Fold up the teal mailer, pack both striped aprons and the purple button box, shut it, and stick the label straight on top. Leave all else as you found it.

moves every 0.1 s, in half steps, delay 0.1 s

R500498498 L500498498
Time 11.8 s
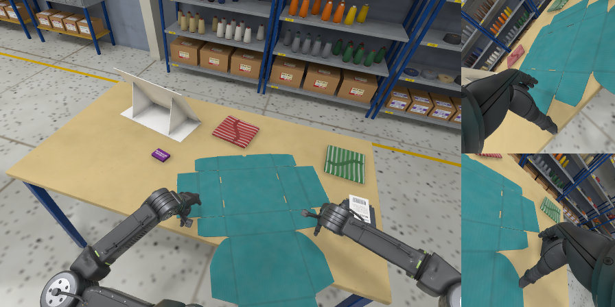C547 R591695354500600500549500587081t513490603i518589604m503590605r489590602l476588586e624634273 L479699363500600500451500413081t513510603i518411604m503410605r489410602l476412586e416676293

R500494498 L500494498
R500482498e500486502 L500482498e500482502
R501464496e500468502 L501464496e500464500
R501446496e500450500 L501444496e500448502
R501432496e498440500 L501430496e501442504
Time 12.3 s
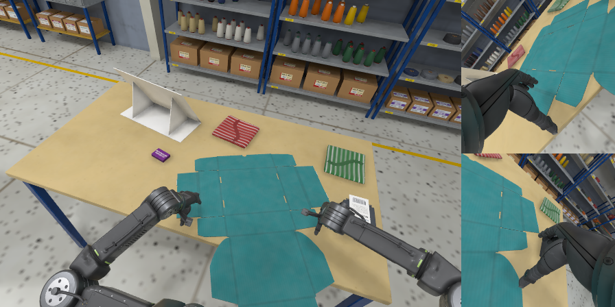C547 R591692354500600500549500587081t513490603i518589604m503590605r489590602l476588586e624630273 L479696363500600500451500413081t513510603i518411604m503410605r489410602l476412586e416672293

R501432496e498440500 L501430496e501440504
R500436498e498442500 L500436498e501442504
R500442498e500446502 L500442498e502444502
R500440498e500444502 L500440498e500442502
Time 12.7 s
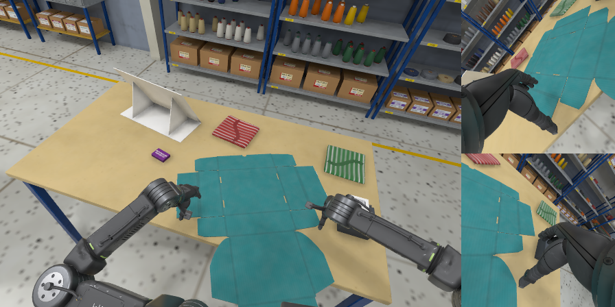C547 R591682354500600500549500587081t513490603i518589604m503590605r489590602l476588586e624621273 L479686363500600500451500413081t513510603i518411604m503410605r489410602l476412586e416664293

R501440496e500442502 L500440498e500440502
R501440496e500442502 L501440496e500440500
R501448496e499444504 L501448496e500440498
R500462498e499456504 L501462496e498450498
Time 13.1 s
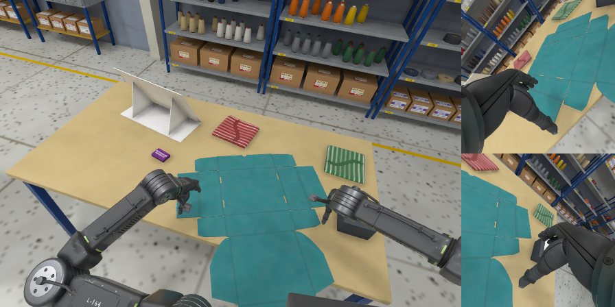C547 R591673354500600500549500587081t513490603i518589604m503590605r489590602l476588586e624612273 L479677363500600500451500413081t513510603i518411604m503410605r489410602l476412586e416655293

hold
L500490498
hold
hold
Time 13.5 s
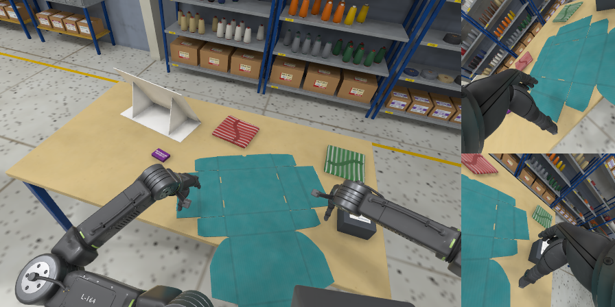C547 R591669354500600500549500587081t513490603i518589604m503590605r489590602l476588586e624609273 L479674363500600500451500413081t513510603i518411604m503410605r489410602l476412586e416651293

hold
hold
R514506493500486500500t500505501i500495501m500495500r500495500l500497502
R525514491500470500500
R537520490500458500500i500494501m500495500r500495500l500497502
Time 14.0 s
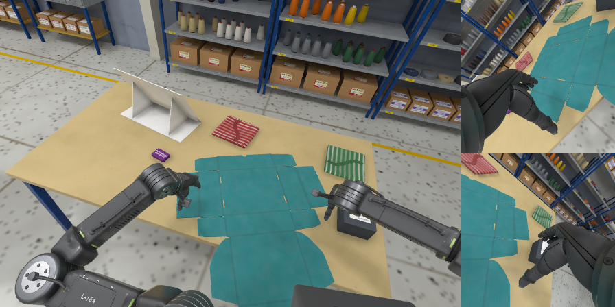C547 R591670354500600500547500588081t513492604i518586605m503587605r490587602l476586587e626610272 L479673363500600500451500413081t513510603i518411604m503410605r489410602l476412586e416651293

R541524491502452500500t500506500i500495500m500495500r500495500l500496502
R541524491502450500500i500495500m500495500r500495500
R541524491502450500500t500505500i500496500m500495500r500495500l500497502
R541524491500450500500t500505500i500496500m500495500r500495500e540528468
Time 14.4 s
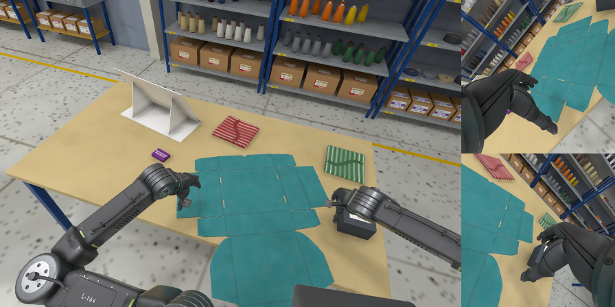C547 R597673353500600500523500597068t513499604i518579605m503581605r490581602l476582589e634614267 L479673363500600500451500413081t513510603i518411604m503410605r489410602l476412586e416651293

R541524491500450500500t500506500i500496500m500495500r500495500l501497501e535528471
R541524491500450500500t500506500i500496500m500495500r500495500l500495502
R541524491500450500500t500505500i500496500m500495500r500495500l500494501
R541526491500452500500t500505500i500496500m500495500r500495500l500495501
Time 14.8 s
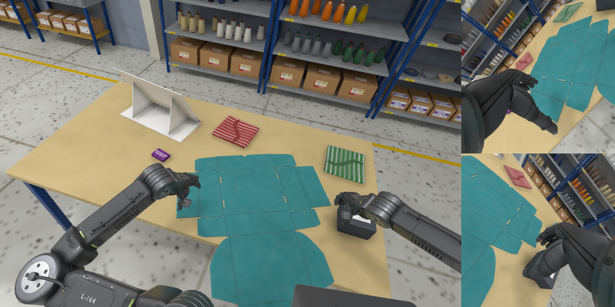C547 R604678352500600500493501600055t513506604i518573605m503574605r490574602l477575592e639619263 L479673363500600500451500413081t513510603i518411604m503410605r489410602l476412586e416651292

R541524491502452500500t500505500i500496500m500495500r500495500l500495500
R541526491502450500500t500505500i500496500m500495500r500495500l500495500
R541524491502450500500t500505500i500495500m500495500r500495500
R541526491500450500500t500504500i500495500m500495500r500495500l500496500
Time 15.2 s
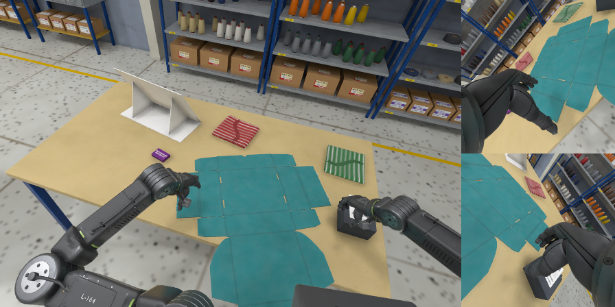C547 R609681351500600500471500596045t513511604i518569605m503568605r490568602l477568592e643626260 L479673363500600500451500413081t513510603i518411604m503410605r489410602l476412586e416651292

R541526491500450500500t500504500i500495500m500495500r500495500l500496500
R541526491500450500500t500504500i500495500m500495500r500495500l500496500
R541526491502450500500t500504500i500495500m500495500r500495500l500496500
R541526491502450500500t500504500i500494500m500495500r500495500l500496500
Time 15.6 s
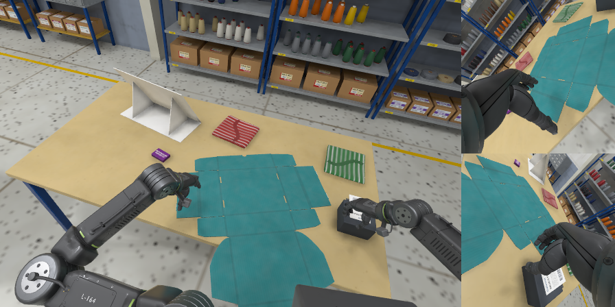C547 R616685350500600500447501585034t513516604i518563606m503562605r490562602l477564592e644634259 L479673363500600500451500413081t513510603i518411604m503410605r489410602l476412586e416651292

R541526491502450500500t500504500i500494500m500495500r500495500l500495500e488536516
R541524491500450500500t500504500i500494500m500495500r500495500l500495500 Le500498502
R537524490500452500500t500504500i500494500m500495500r500495500l500495500
R528518492500464500500t500504500i500494500m500495500r500495500l500495500
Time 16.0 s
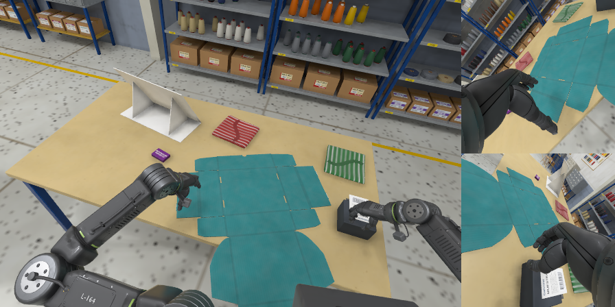C547 R622689349500600500427500568022t513521604i518555606m503556605r490556602l477558592e642640262 L479673363500600500451500413081t513510603i518411604m503410605r489410602l476412586e415650292

Rt500504500i500494500m500495500r500495500l500495500
Rt500504500i500494500m500495500r500495500l500494500
Rt500504500i500494500m500495500r500495500l500494500
Rt500505500i500493500m500495500r500495500l500494500
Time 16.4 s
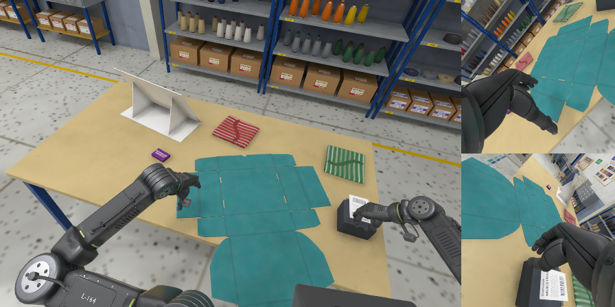C547 R625691349500600500419500558011t513525605i518548606m503550605r490549602l477551592e640642264 L479673363500600500451500413081t513510603i518411604m503410605r489410602l476412586e415651292

Rt500505500m500495500r500495500l500494500
Rt500505500i500496499m500495500r500495500
Rt500505500m500496500
R501498496t500505500
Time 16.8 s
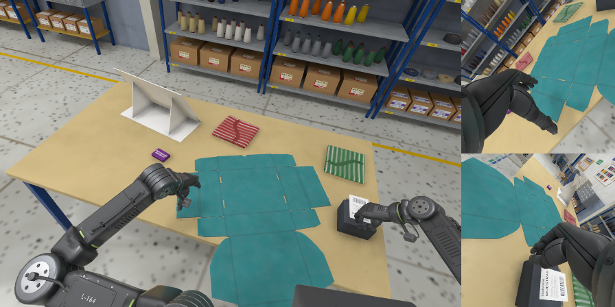C547 R625691349500600500419500558000t513531605i518542605m503544606r490543602l476545592e640642264 L479673363500600500451500413081t513510603i518411604m503410605r489410602l476412586e415651292

R499498494t500506500
Rt500508497i500495498m500498498
Rt502519492i499489496m500495497
R501498496t501510496i499494498m500497499
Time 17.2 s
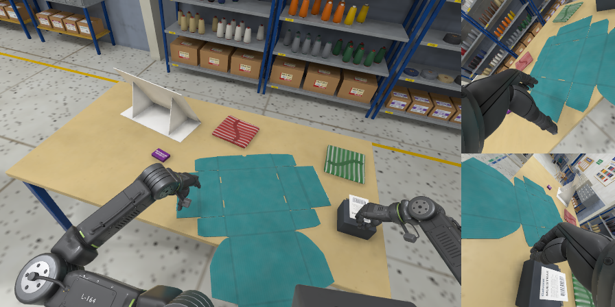C547 R625691348500600500419500558000t512536604i518542605m503541604r490542602l476544592e641642264 L479673363500600500451500413081t513510603i518411604m503410605r489410602l476412586e415651292

Rt501503499i499497499m500499500
Rt501501500m501500500
Rt501502499i500498499
hold
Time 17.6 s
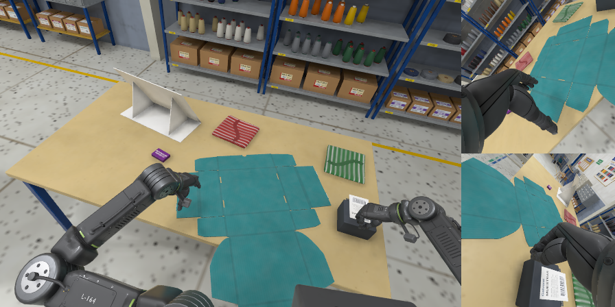C547 R625691348500600500419500558000t512534605i518541605m504541605r490542602l476544592e641642263 L479673363500600500451500413081t513510603i518411604m503410605r489410602l476412586e415651292

L501500496
L503504497498498498500
L504510499497496495500e503514503
L506516499496494491500e507524504
L512522501494492489500e507532504
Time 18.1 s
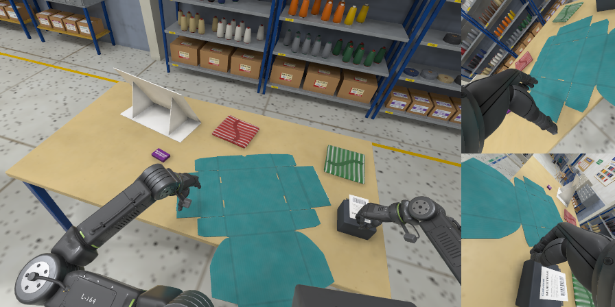C547 R625691348500600500419500558000t512534604i518540605m504541605r490542602l476544592e641642263 L479674363501600499452500412081t513510603i518411604m503410605r489410602l476412586e416652292

L518530500491490484500e511536506
Rt500504498 L527536500488488481500e514544509
Ri500501500 L537542500487488477500e522552513
L551546501485490474500e527558518
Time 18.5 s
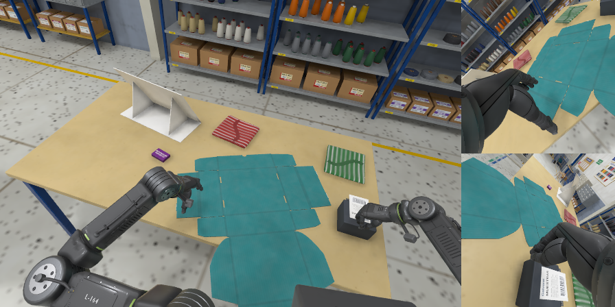C547 R625691348500600500419500558000t512533604i518540605m504541605r490542602l476544592e641642263 L482679363510599494456499410081t513510603i518411604m503410605r489410602l476412586e418658293

L567550501484492472500e534564524
L586550499482494471500e542566534
L606548495480496471500e552570542
L627544491480500471500e562568553
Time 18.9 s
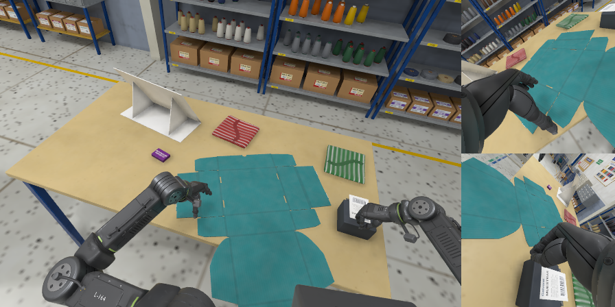C547 R625691348500600500419500558000t512533604i518540605m504541605r490542602l476544592e641642263 L495688363526595485460496408081t513510603i518411604m503410605r489410602l476412586e423668298

L644536487480504471500e572564563
L662526481481510473500e582556572
L676516473483516476500e592546582
L684506463486520480500e601532588
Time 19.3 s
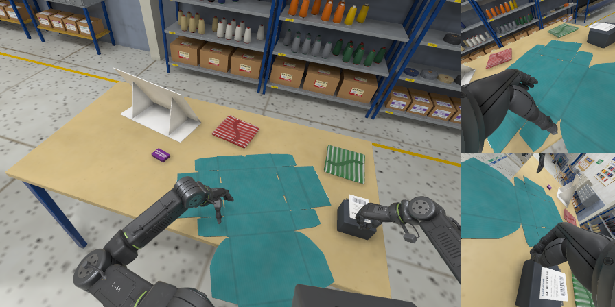C547 R625691348500600500419500558000t512533604i518540605m504541605r490542602l476544592e641642263 L519693361538589473456492410081t513510603i518411604m503410605r489410602l476412586e435677308

Rt500503499 L688496454491524486500e606516593
L684486445495526493500e610498596
L675482438500526498500e612478596
L662480435505526505500e610458596
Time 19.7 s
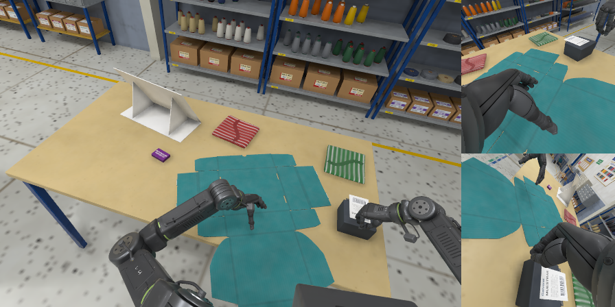C547 R625691348500600500419500558000t512533604i518540605m504541605r490542602l476544592e641642263 L547692354538585464445490417081t513510603i518411604m503410605r489410602l476412586e451678323

L643482435510526510500e605444589
Ri501501500 L622486439517524514500e601426582
L600492448522522519500e592414574
L578498460526518522500e584404564
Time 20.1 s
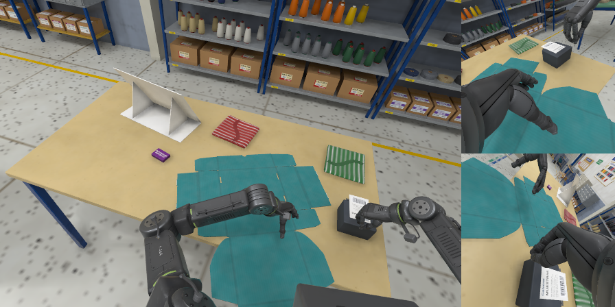C547 R625691348500600500419500558000t512533604i518540605m504541605r490542602l476544592e641642263 L568691345528590466435491425081t513510603i518411604m503410605r489410602l476412586e467669336

L559502474528514523500e574400553
L541502489530510523500e564398543
L526504504532506523500e556400533
L513502515532502521500e546404524
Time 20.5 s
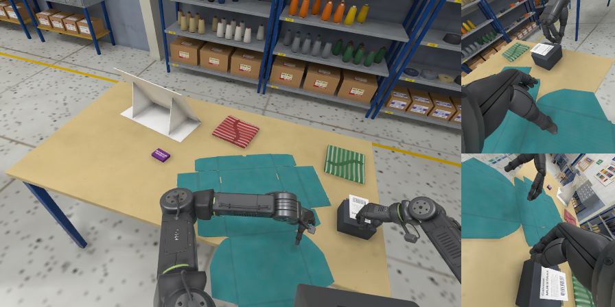C547 R625691348500600500419500558000t512533604i519540605m504541605r490542602l476544592e641642263 L575691343516596477431494428081t513510603i518411604m503410605r489410602l476412586e477654344

L503500521530500521500e539412517
Ri500501500 L496498528527498518500e530422511
L492498527523496515500e527434506
L490496525520496513500e520446504
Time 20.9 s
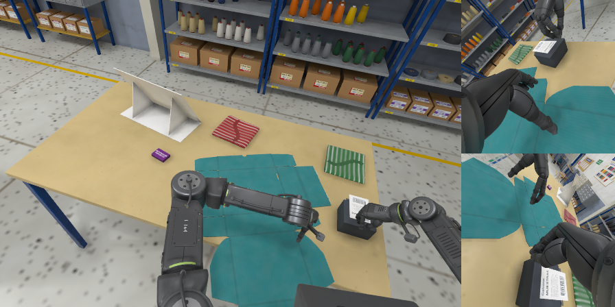C547 R625691348500600500419500558000t512533604i519540605m504541605r490542602l476544592e641642263 L576692347504600493431498427081t513510603i518411604m503410605r489410602l476412586e483641346

L491496521515498507500e512460501
Le510476500
L497498505505500503500
hold
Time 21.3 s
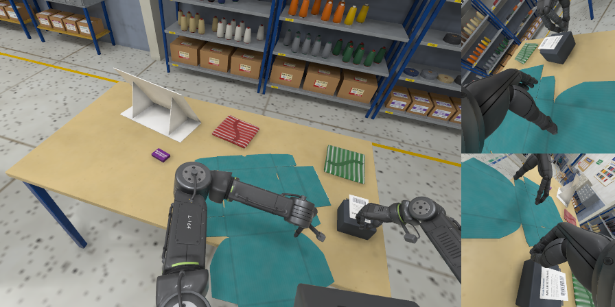C547 R625691348500600500419500558000t512533604i518540605m504541605r490542602l476544592e641641263 L575692350500600499432500426081t513510603i518411604m503410605r489410602l476412586e484636346

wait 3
Rt500504499
L497498497
hold
hold
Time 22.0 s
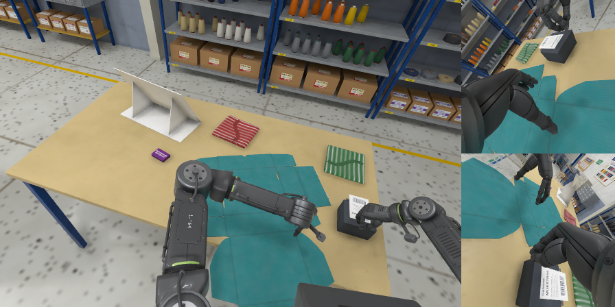C547 R625691348500600500419500558000t512533604i518540605m504541605r490542602l476544592e641641263 L574692350500600500432500426081t513510603i518411604m503410605r489410602l476412586e484635346

L498498498
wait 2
B500499500
B500495503
B500489507
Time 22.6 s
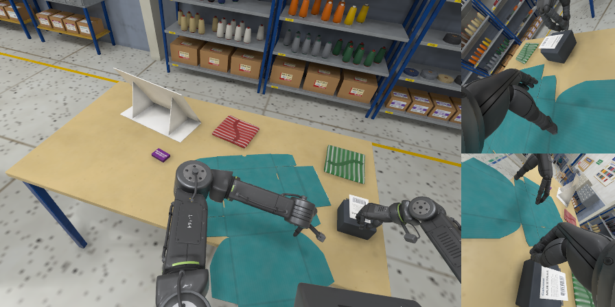C547 R625691348500600500419500558000t512534604i519540605m504541605r490542602l476544592e641641263 L574692350500600500432500426081t513510603i518411604m503410605r489410602l476412586e485635346

B501481512
B502474515
B502466520
B502460524
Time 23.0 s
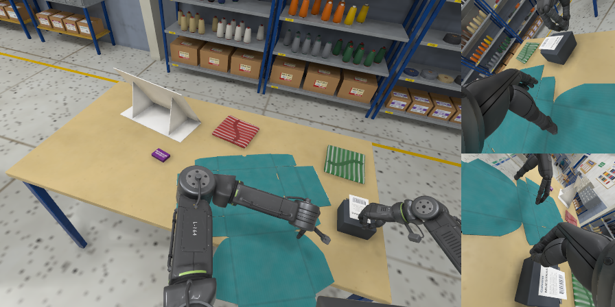C547 R629691348500600500416500555000t512534604i519540605m504541605r490542602l476544592e649641264 L578692348500600500436500424081t513510603i518411604m503410605r489410602l476412586e489635340

B502454528
B503448531
B504442534
B504438537
